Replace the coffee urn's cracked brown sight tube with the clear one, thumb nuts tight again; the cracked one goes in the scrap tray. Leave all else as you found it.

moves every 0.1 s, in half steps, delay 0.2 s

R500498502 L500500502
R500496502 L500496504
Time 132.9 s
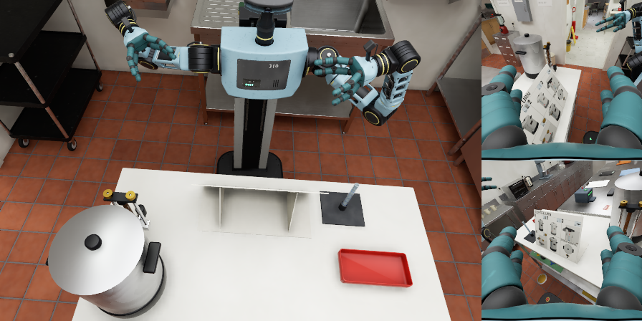C556 R439660457557527422418526449112t519434631i519566631m481566631r481434631e413712535 L567648425405522478478504598111t519566631i519434631m481434631r481566631e636707456

R500488504e500488500 L500486504e500488500
R502474504e500476500 L502474504e500474500
R502458504e500460500 L502458502e500460500
R502444504e498448498 L502446504e500448498
R502436502e496440496 L500436504e500438496
R500438502e496440496 L500438504e500440498
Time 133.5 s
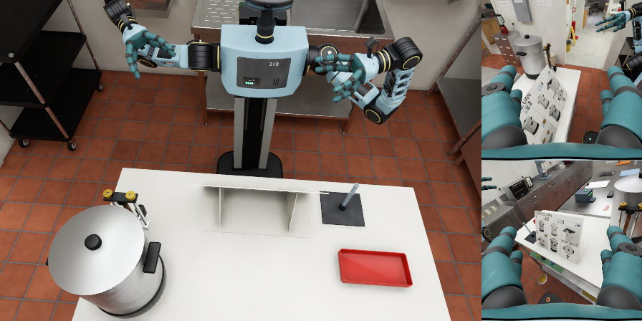C556 R439656457557527422418526449112t519434631i519566631m481566631r481434631e413709535 L567644425405523478478504598111t519566631i519434631m481434631r481566631e636704456

R500442502e498444498 L500442502e500442498
R500448504e500448500 L502448502e500448500
R502446504e500450500 L502446502e500448500
R502446504e500448500 L502446504e500448500
R502446502e500448500 L500446504e500448500
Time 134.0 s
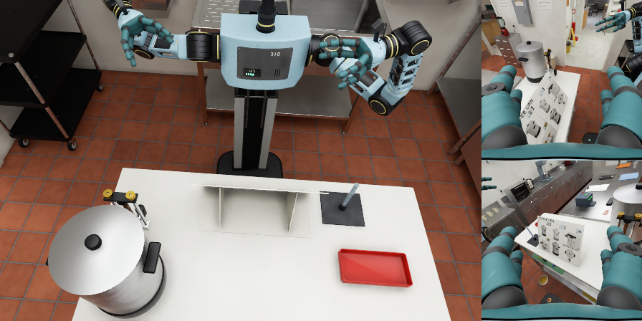C556 R439644457557527422418526449112t519434631i519566631m481566631r481434631e412697535 L567632425405523478478504598111t519566631i519434631m481434631r481566631e636691455

R500446502e500448500 L500446504e500448500
R500446502e500448500 L500446504e500448500
R500446504e500448500 L500446504e500448500
R500450504e502450502 L502450504e500452502
R500446504e502448502 L502448502e500448500
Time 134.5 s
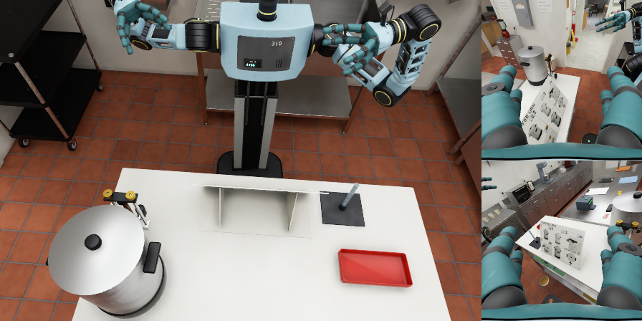C556 R439633457557527422418526449112t519434631i519566631m481566631r481434631e412686534 L567621425405523478478504598111t519566631i519434631m481434631r481566631e636680455

R502446504e502446502 L502446502e500446500
R502444504e500444500 L500444502e500444500
R502448502e502448502 L500448504e500448502
R500456502e507454505 L500456504e503456506
R500468504e507466505 L502468504e503468506
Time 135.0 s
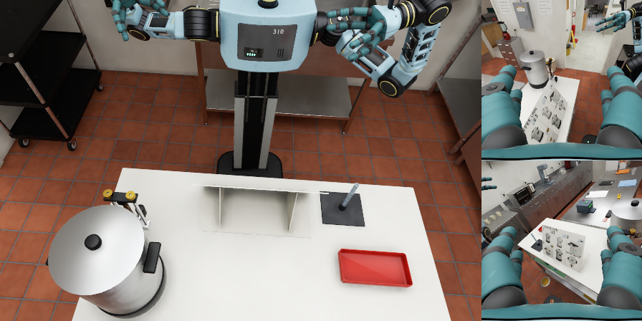C556 R439622457557527422418526449112t519434631i519566631m481566631r481434631e412675535 L567610425405523478478504598111t519566631i519434631m481434631r481566631e636670455

hold
R502494504
hold
L500498502
hold
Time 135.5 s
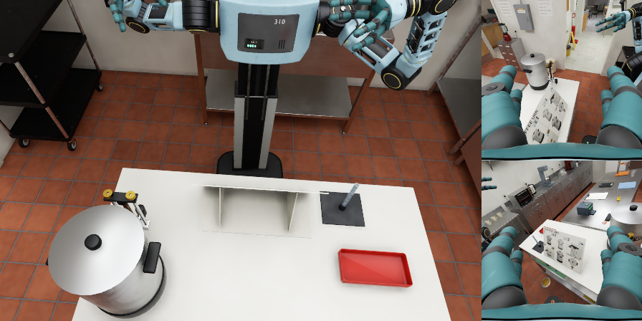C556 R439616457557527422418526449112t519434631i519566631m481566631r481434631e413669536 L567604425405522478478504598111t519566631i519434631m481434631r481566631e636663456

hold
hold
B501497500
B503488499
B505477497
B507467496
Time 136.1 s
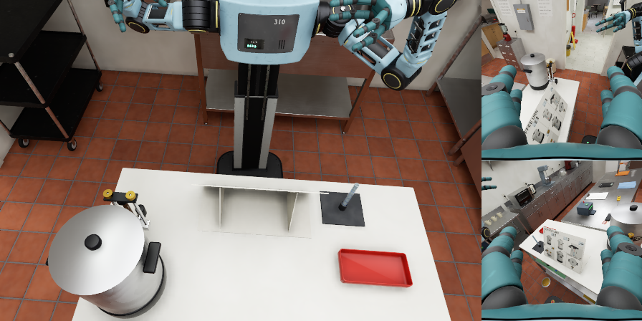C556 R439616457557527422418526449112t519434631i519566631m481566631r481434631e413669535 L567604425405522478478504598111t519566631i519434631m481434631r481566631e636663456

B510458495
B512450494
B513444493
B513440493
B513439493
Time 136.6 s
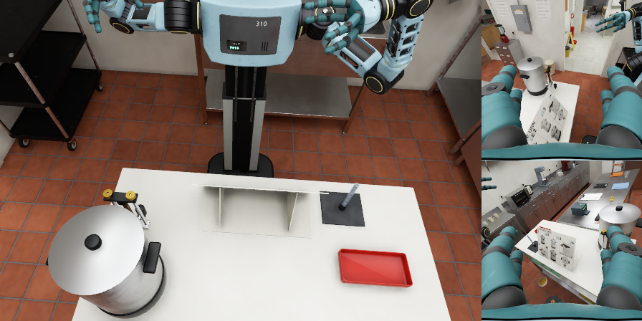C556 R420616454556527422417526450112t519434631i519566631m481566631r481434631e395669533 L548604421405522479480504598111t519566631i519434631m481434631r481566631e617663450

B513440493
B513443493
B512447493
B510454494
B509462495
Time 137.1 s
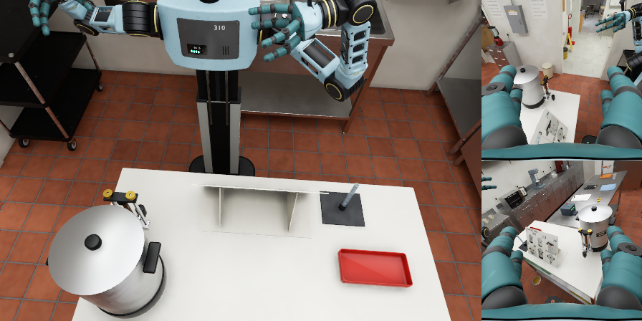C556 R390616451554527420416526452112t519434631i519566631m481566631r481434631e365669530 L517604414404523482482504598111t519566631i519434631m481434631r481566631e584663442

B507472497
B504483498
hold
hold
R509496505
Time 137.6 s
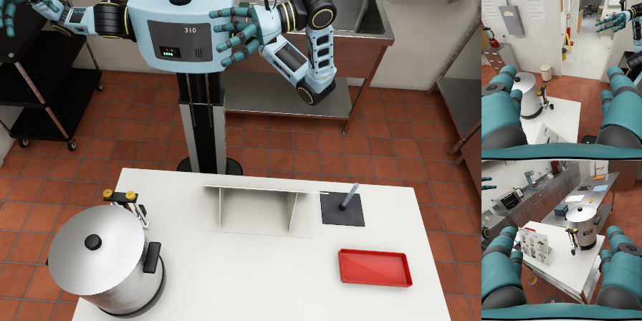C556 R367617449553527419415526453112t519434631i519566631m481566631r481434631e347668529 L493604410404523483484504599111t519566631i519434631m481434631r481566631e565663437

hold
hold
hold
R498500502500500498500
R508494499503498491500
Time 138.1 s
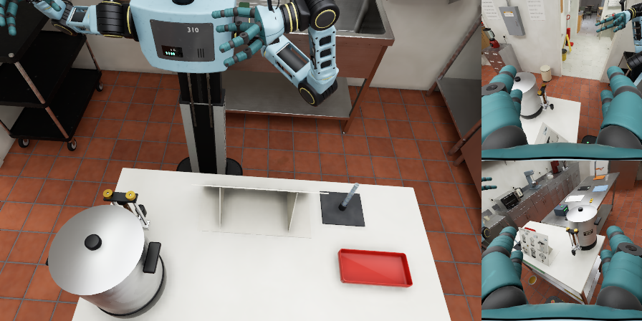C556 R368616449553527419415526453112t519434631i519566631m481566631r481434631e347668529 L495604410404522483484504599111t519566631i519434631m481434631r481566631e565663437

R519486491507498481500
R527478478513494468500
R533472467521494452500
R539466454531490437500
R544462443543490421500
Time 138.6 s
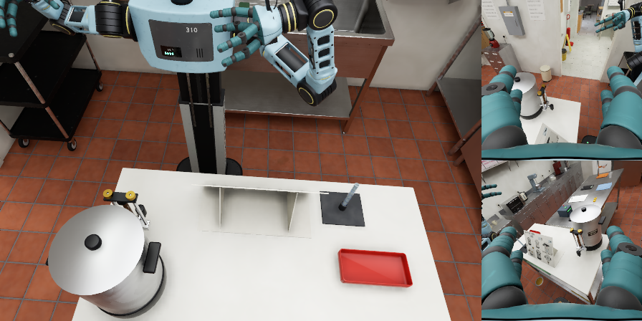C556 R370615447556525421419535453112t519434631i519566631m481566631r481434631e346667528 L495604410404522483484504599111t519566631i519434631m481434631r481566631e565663437

R550458432554488405500
R552456417568488391500
R552458403582486376500
R547466386599486364500
R538482367615486353500
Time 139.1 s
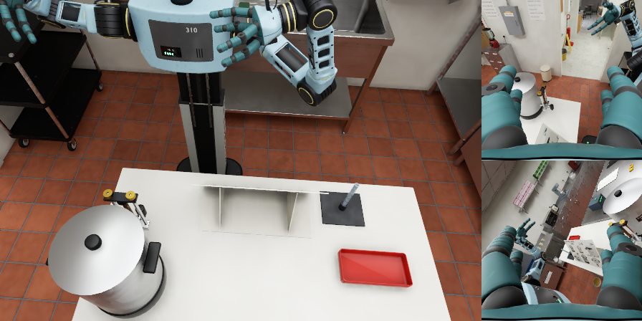C556 R379607435573512432457585469112t519434631i519566631m481566631r481434631e340657523 L494604410404523483484504599111t519566631i519434631m481434631r481566631e565663437

R529506346632488344500
R520538327647490338500
R514572314658492330500
R517586317661494324500
R523574333656494316500
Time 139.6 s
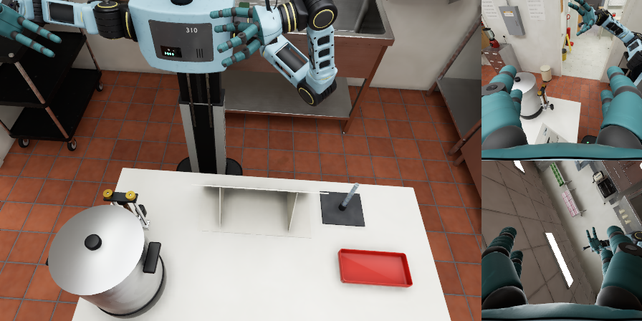C556 R387603410578487439543582538112t519434631i519566631m481566631r481434631e335647508 L494604410404523483484504599111t519566631i519434631m481434631r481566631e565663437

R537556357650494313500
R550556377648496314500
R567574395648500318500e518496392
R580594413650510328500e524488393
R579590435636524358500e530486394
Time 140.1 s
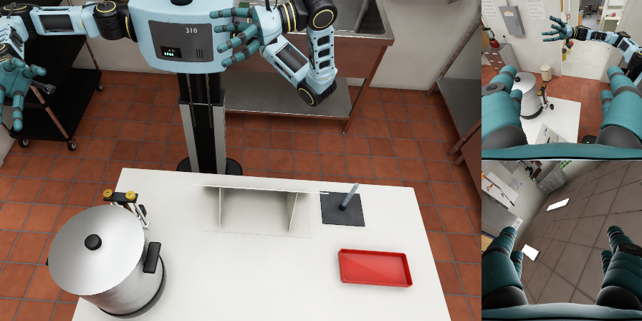C556 R391616374557476421550434556112t519434631i519566631m481566631r481434631e334645486 L494604410404523483484504599111t519566631i519434631m481434631r481566631e565663437

R563572462619536403500e534484404
R527568490607544433500e531486424
R478584517610554437500e521494452
R438608542612568428500e509508478
R419618563612578424500e501514494
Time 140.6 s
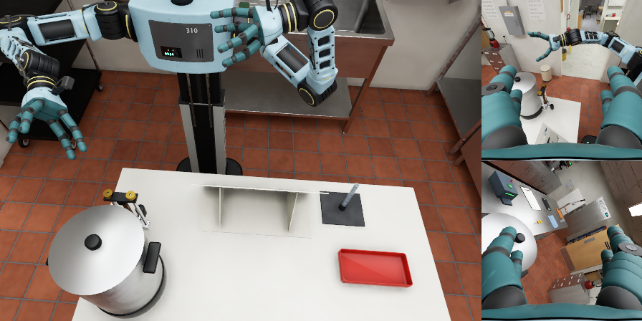C556 R404635358533519408451420466112t519434631i519566631m481566631r481434631e339643466 L495604409404523483484504599111t519566631i519434631m481434631r481566631e565663437

R419614579603580430500e500514500
R432596587592576441500e498512502
R448576587580568455500e498512502
R462556581568556467500e500510498
R472540569553544478500
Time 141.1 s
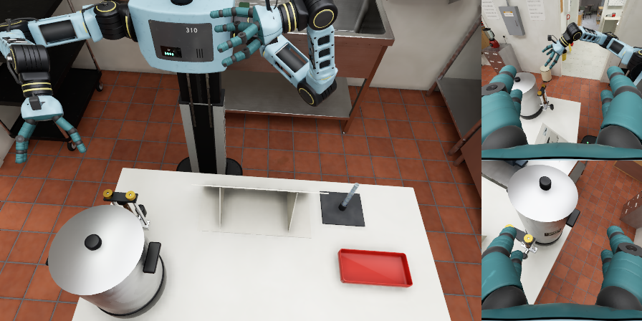C556 R390658370515571431407487466112t519434631i519566631m481566631r481434631e339645465 L494604410404523483484504599111t519566631i519434631m481434631r481566631e565663437

R482526551540532484500
R487514534525520490500
R494506517514510496500
R497502509
hold
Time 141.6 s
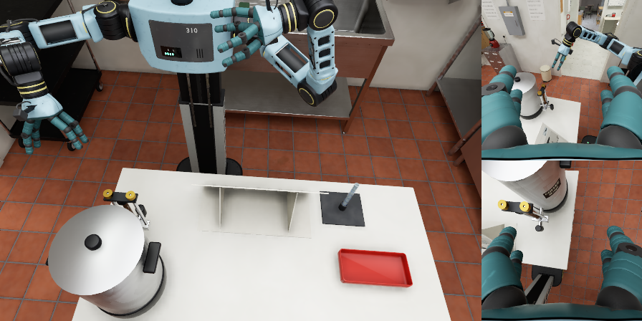C556 R384667383512590457401512497112t519434631i519566631m481566631r481434631e339646466 L495604410404522483484504599111t519566631i519434631m481434631r481566631e565663437

hold
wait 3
R501496504
hold
hold
R501498504
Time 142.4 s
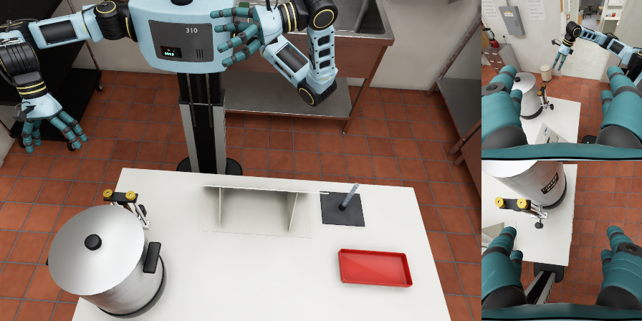C556 R384668384512591460401512498112t519434631i519566631m481566631r481434631e339646466 L494604410404523483484504599111t519566631i519434631m481434631r481566631e565663437

hold
hold
R517502495506504501500t500507500i500493500m500493500r500507500 L497528492500498500500t500493500i500507500m500507500r500493500
R537506488512508502500t500512500i500488500m500488500r500512500 L493558479500496498500t500488500i500512500m500512500r500488500
R559512477521512505500t500511500i500489500m500488500r500511500 L485588458503486491500t500488500i500512500m500512500r500488500
R576516470527514504500t500511500i500489500m500489500r500511500 L481602440506474485500t500489500i500511500m500511500r500489500
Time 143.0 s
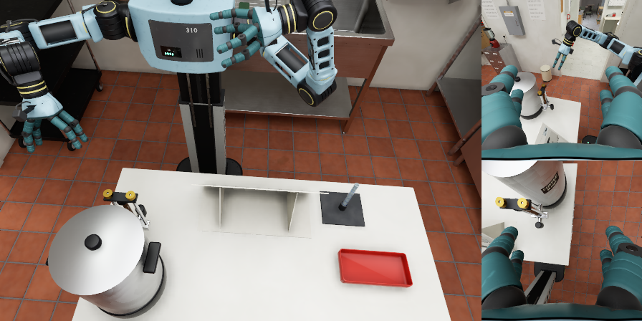C556 R385668384511591461401512500108t519438631i519562631m481562631r481438631e339646466 L494606409404523483483504599108t519562631i519438631m481438631r481562631e565664438

R586518465531516505500t500511500i500489500m500489500r500511500 L478608435511456476500t500489500i500511500m500511500r500489500
R592520464533518503500t500511500i500489500m500489500r500511500 L476610437514442470500t500489500i500511500m500511500r500489500
R592518466533520503500t500511500i500489500m500489500r500511500 L476614449515436467500t500489500i500511500m500511500r500489500
R592520466533520501500t500511500i500489500m500489500r500511500 L478620459518436469500t500489500i500511500m500511500r500489500e526492524
R590520464533518501500t500511500i500489500m500489500r500511500 L481628470518440473500t500488500i500511500m500511500r500489500e515502518
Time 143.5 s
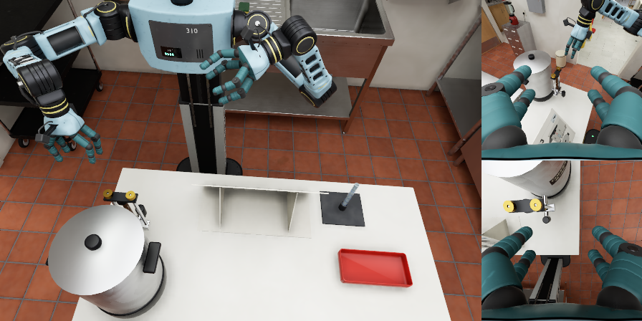C556 R401672377506598480401508513072t519457631i519545632m481545631r481455632e352645447 L490627396415537462460502591072t519543631i519455631m481455631r481545631e568671444

R589520462532518499500t500510500i500489500m500489500r500511500 L484632474519446477500t500488500i500511500m500511500r500489500
R589520460532518499500t500505500i500495500m500495500r500505500 L485636480517450481500t500488500i500512500m500512500r500488500
R589522460532520497500t500503500i500495500m500495500r500505500 L485638482518456485500t500487500i500512500m500512500r500488500
R581524463530518497500t500505499i500493499m500493499r500507499 L486634488516460487500t500494500i500513500m500513500r500487500
R574528469526516496500t500501499i500498499m500498499r500502499 L488628490517464489500t500495499i500506499m500506499r500494499
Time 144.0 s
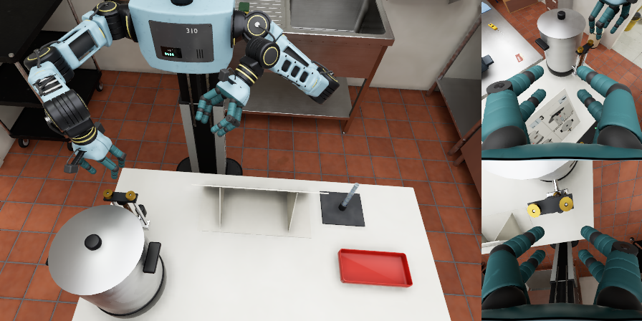C556 R417675370504600502404504526046t519470632i519532632m481532632r481468632e375643431 L487652389441555441430501571041t519527631i519469632m481469632r481531632e571671448

R554538482518512497500i500498500m500499500r500502500 L489626492515466490500i500506500m500506500r500494500
R531552491t500499500 L489630492515466490500t500493498i500509497m500509497r500491497
R510562498 L487622494515470492500t500499500i500501500m500501500r500499500
R496562503 L487604494513474492500t500494498i500511496m500511496r500489496
R494556503 L490570498t500502501i500499501m500499501r500501501
